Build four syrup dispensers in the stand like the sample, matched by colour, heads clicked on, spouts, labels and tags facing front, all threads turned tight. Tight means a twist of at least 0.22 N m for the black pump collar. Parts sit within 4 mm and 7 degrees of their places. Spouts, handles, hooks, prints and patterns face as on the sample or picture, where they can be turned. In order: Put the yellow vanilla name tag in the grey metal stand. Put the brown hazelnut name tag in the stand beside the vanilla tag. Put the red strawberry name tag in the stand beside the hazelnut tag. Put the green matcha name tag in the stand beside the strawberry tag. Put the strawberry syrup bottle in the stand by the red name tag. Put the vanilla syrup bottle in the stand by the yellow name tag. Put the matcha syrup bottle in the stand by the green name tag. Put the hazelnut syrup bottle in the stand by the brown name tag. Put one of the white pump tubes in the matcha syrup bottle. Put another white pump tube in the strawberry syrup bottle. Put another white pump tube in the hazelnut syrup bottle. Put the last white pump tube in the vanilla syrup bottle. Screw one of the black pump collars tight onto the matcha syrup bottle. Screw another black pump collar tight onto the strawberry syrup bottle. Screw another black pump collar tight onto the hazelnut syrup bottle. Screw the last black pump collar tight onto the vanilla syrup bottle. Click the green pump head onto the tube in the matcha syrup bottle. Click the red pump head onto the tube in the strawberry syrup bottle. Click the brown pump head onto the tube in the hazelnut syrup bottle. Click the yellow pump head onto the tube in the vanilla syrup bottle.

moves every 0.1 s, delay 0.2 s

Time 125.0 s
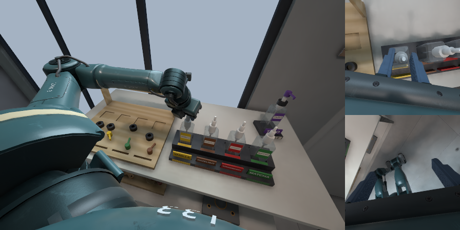C541 R617545236500600501551501414110e615518165 L517581353530587540581500441030e427536342 E539540

L476478505495486503500
L463497508492478504527
L451514511490470504500
L445525511488465504500
L446534509486463502500
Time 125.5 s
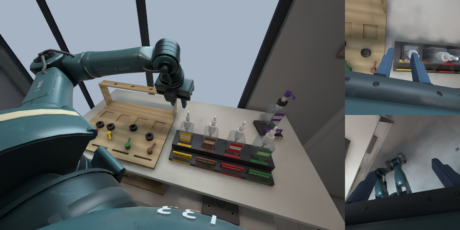C541 R617545236500600501551501414110e615518166 L501573356512592537596499470042e420534339 E539540

L451540508486463500500
L458547506486463498500
L466551504486463496500
L477555502487464494500
L487554501490468494500
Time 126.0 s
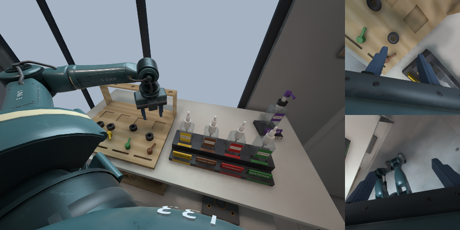C541 R617545236500600501551501414110e615518166 L476597360496599511591499541057e408538329 E539540

L494544500494479496500
L498531500498491498500
L500515500
L500504500500500500500
L500500500500500500500
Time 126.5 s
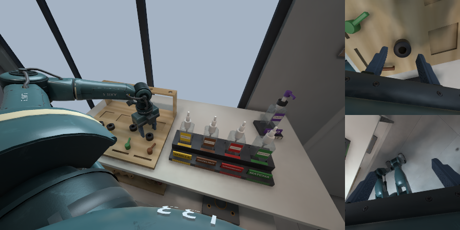C541 R617545236500600501551501414110e615518165 L472617360501600500573499569057e407540329 E539540

hold
L500501500
L500508500
L501516500
L501518500
L500515500
L499509500e502498503
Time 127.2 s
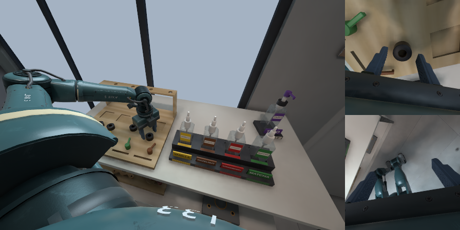C541 R617545236500600501551501414110e615518166 L473622360501600500573500569057e409541330 E539540

hold
hold
L500500499500500500460
L500500499500500500460
L500500500500500500460
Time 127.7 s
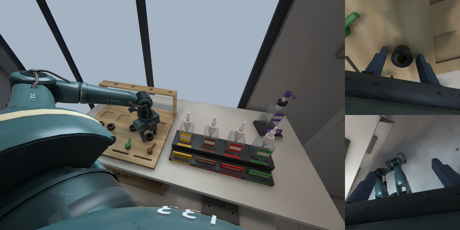C541 R617545236500600501551501414110e615519165 L472626360501600500573499569054e409541331 E539540

L500500500500500500460
L500500500500500500462
hold
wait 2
L500486500
L501471500500499500500
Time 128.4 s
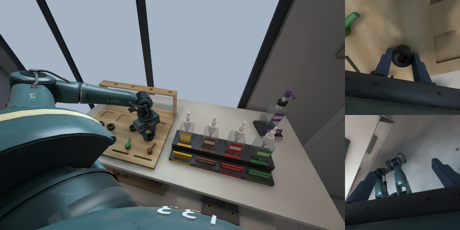C541 R617545236500600501551501414110e615519165 L472626360501600500573499569037e409541331 E539540

L502455500500498500500
L503444499500497500500
L509440498499495500500
L517440496499494500500
L529445493500494500500
